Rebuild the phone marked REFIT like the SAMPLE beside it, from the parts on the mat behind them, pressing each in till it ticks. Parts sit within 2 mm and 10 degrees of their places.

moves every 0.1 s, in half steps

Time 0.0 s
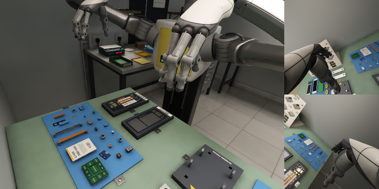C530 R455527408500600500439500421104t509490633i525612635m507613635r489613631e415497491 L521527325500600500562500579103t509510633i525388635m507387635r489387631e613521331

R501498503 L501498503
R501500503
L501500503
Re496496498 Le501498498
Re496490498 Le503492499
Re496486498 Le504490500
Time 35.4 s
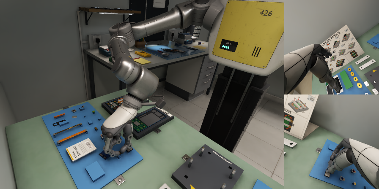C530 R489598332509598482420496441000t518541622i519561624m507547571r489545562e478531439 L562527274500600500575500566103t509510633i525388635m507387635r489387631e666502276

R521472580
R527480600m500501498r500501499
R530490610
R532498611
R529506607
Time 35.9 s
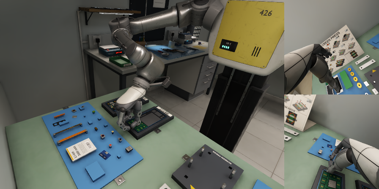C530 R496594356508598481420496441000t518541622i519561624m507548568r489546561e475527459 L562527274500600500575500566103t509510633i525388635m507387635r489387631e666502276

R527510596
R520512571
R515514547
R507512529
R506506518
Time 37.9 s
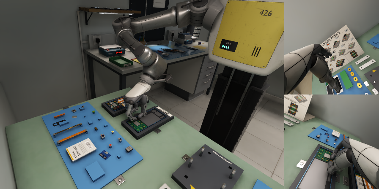C530 R501599374509598482419496441002t518538622i519564624m507547570r489545562e476528473 L562527274500600500575500566103t509510633i525388635m507387635r489387631e666502276

Rm500498508r500497507
Rm500500507r500499506
Rm500500505r500500504
Rr500500503
Rm500500502
hold
R501498503
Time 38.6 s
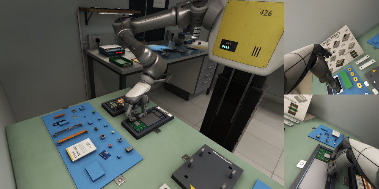C530 R501599374509598482419496441004t517536622i518565624m507546579r489543571e476528473 L562527274500600500575500566103t509510633i525388635m507387635r489387631e666502276

R501494503
R501488503503500499500
R504490506507498494500
R507494509514496488500
R508498512518496484500
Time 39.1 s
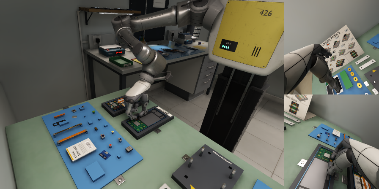C530 R501598375513598487420503440004t517536622i518565624m507546580r489543571e475526472 L562527274500600500575500566103t509510633i525388635m507387635r489387631e666502276

R509498510518496484500
R506500507
R503504503503498497500
R499510502
R497514501
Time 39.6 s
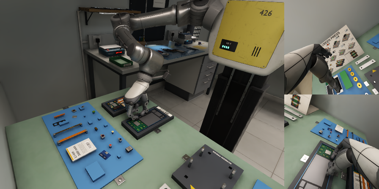C530 R503599377520598496422513439003t517536622i519565623m507546580r489543571e475524471 L562527274500600500575500566103t509510633i525388635m507387635r489387631e666502276

R497516501
R499516502
R501514503i499504503
R503512503i499505504
Ri498506505
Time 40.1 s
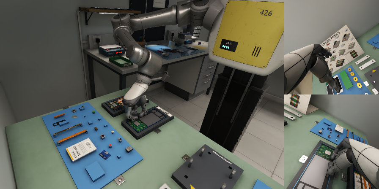C530 R502600376520598495422513439001t517536622i520561620m507546580r489543571e475524471 L562527274500600500575500566103t509510633i525388635m507387635r489387631e666502276

Ri498507506
Ri498508506
R504504506i498509506
R506496507i498510506
R507488505i498510506
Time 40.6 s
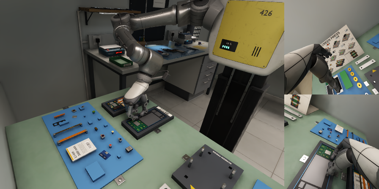C530 R502599377520598495422513439003t517536622i519564624m507547580r489543571e475524471 L562527274500600500575500566103t509510633i525388635m507387635r489387631e666503276

R501480503i498510504
R485478494497502503500
R467478480493504506500i500499498
R450484468492504508500i501494497
R438490461491504507500i501494497
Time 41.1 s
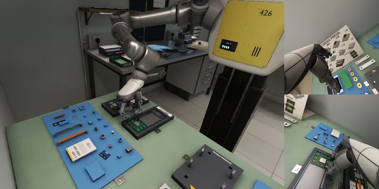C530 R494594371516598491420508440005t517536622i518568625m507547580r489543571e474521470 L562527274500600500575500566103t509510633i525388635m507387635r489387631e666502276

R435496458490504509500i501496498
R438500461490504509500
R451504471491502507500
R465506479492502508500
R479506487495502507500
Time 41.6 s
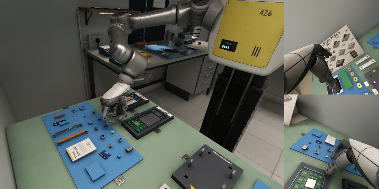C530 R481595363510598484418498442004t517536622i519566624m507547580r489543571e474522468 L562527274500600500575500566103t509510633i525388635m507387635r489387631e666502276

R490504494496502505500
hold
R499500502
hold
hold
R499510476
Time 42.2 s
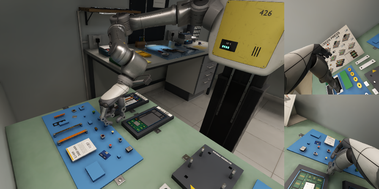C530 R479596362508598482418497443004t517536622i519566624m507547580r489543571e474523467 L562527274500600500575500566103t509510633i525388635m507387635r489387631e666502276

R497520455
R499520465
R501514487
R502506501
R503502503
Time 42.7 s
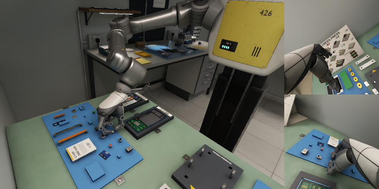C530 R479600355508598482418497443004t517536622i519566624m507547580r489543571e475527461 L562527274500600500575500566103t509510633i525388635m507387635r489387631e666502276

R501500503
Rt500503500i500496500
Rt501505500i501495500
Ri501495500
Rt501505500i501495500
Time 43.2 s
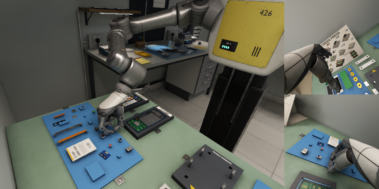C530 R479601355508598482418497443000t518541622i520561624m507547580r489543571e475527461 L562527274500600500575500566103t509510633i525388635m507387635r489387631e666502276

Rt501505500i500495500
Rt501505500i500495500
Rt500502499i500497498
Rt500505497i501495496m500500497r500501498
Rt500506497i501494496r500500497
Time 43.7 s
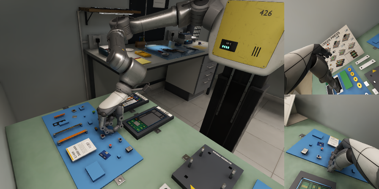C530 R479601355508598482418497443000t518542622i519559624m507547578r489544570e475527461 L562527274500600500575500566103t509510633i525388635m507387635r489387631e666502276

Rt501507497i501493497m500500496r500500497
Rt501507498m500500497r500500497
R501494503m500500497r500500497
R501488503t500507497m500500497r500500497
R513478505
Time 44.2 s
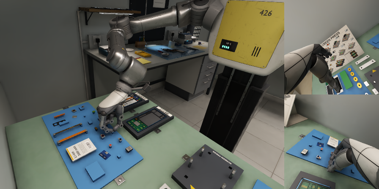C530 R479599356508598482418496443000t518543623i519559625m507547573r489544565e475527461 L562527274500600500575500566103t509510633i525388635m507387635r489387631e666502276

R531466513t500507497m500500497r500501497
R554466521
R576480530t500507497m500500497r500501497
R576498530501500498500
R556510521t500507497m500501498r500501498
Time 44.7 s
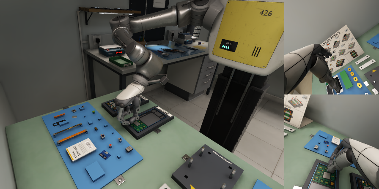C530 R495594361508598482418496443000t518543623i519559625m507547569r489545561e475526463 L562527274500600500575500566103t509510633i525388635m507387635r489387631e666502276

R534514512
R520510508
R510504506t500507498m500501499r500501500
Rt500506498
Rt500507497
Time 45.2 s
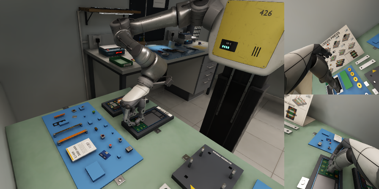C530 R499596363509598482418497443000t518543623i519559625m507549568r489546560e475529463 L562527274500600500575500566103t509510633i525388635m507387635r489387631e666502276

Rt500507497
Rt500507497
R500502500t500506497
R500508500t500506497
R502512501t500507497
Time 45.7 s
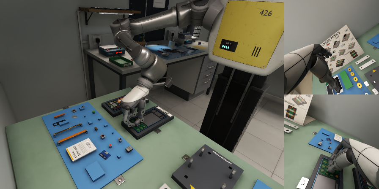C530 R498598362509598483418497443000t518542622i519559625m507549568r489546560e476529462 L562527274500600500575500566103t509510633i525388635m507387635r489387631e666502276

R502508501t500507498
R499504502t500507498
Rt500507498
Rt500503498i501497498
Rt500500499i500501500
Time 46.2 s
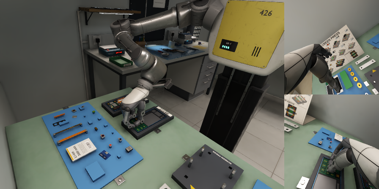C530 R498599362509598482418497443000t518542623i519559624m507549568r489546560e476530462 L562527274500600500575500566103t509510633i525388635m507387635r489387631e666502276

hold
Rt500499500
Rt500499500i500502500
Rt500498500
Rt499495500i499506500m500500501
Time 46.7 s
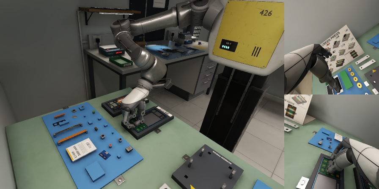C530 R498599362509598482418497443000t518540622i519561624m507549568r489546560e476530463 L562527274500600500575500566103t509510633i525388635m507387635r489387631e666502276

Rm500499506r500498505
Ri499505500m500498508r500499506
Rm499498508r500499506
Ri500500499m499500502r500499506
Ri500499500m500500502
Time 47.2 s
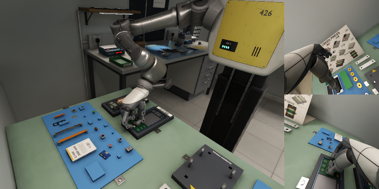C530 R498599362509598482418497443004t517537622i518566624m507547576r489544569e476530463 L562527274500600500575500566103t509510633i525388635m507387635r489387631e666502276

Rm500500502r500499503
Ri500499500
Rm500500502
R502496501m500501502
R502492501
R503490503504500495500
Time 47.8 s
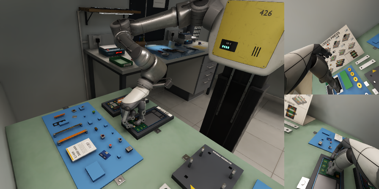C530 R498598362509598483418498443004t517537622i518566624m507547579r489543571e476530462 L562527274500600500575500566103t509510633i525388635m507387635r489387631e666502276

R507492509514496486500m500500501
R508496512521492481500
R510498513523490477500
R507498509518492482500
R503500503508496490500
